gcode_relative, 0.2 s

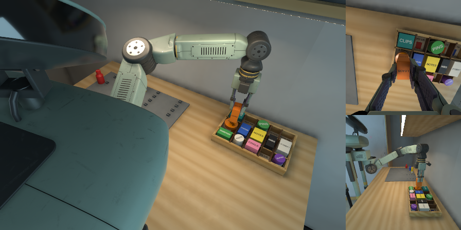R 648 -286 142, -1 1 -100, -5 -100 -1, 27. Base. Camera 27 -252 677, 66 24 -71, 35 -94 0

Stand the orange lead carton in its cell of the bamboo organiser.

G91 G1 X6.5 Y-46.7 Z1.8 A0.0 B0.0 C-3.1 S19.2
